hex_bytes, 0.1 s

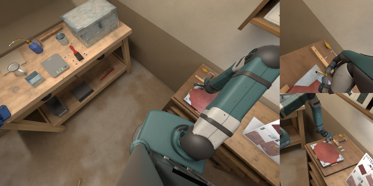R 516 847 388, 7 100 1, 57 -4 82, 1, tips 17 34 106, 18 58 108, 7 43 69. Camera 907, 0 93 36, 100 0 0

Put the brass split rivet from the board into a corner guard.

80181D7EA79374B726FFF800800800800800800800800800
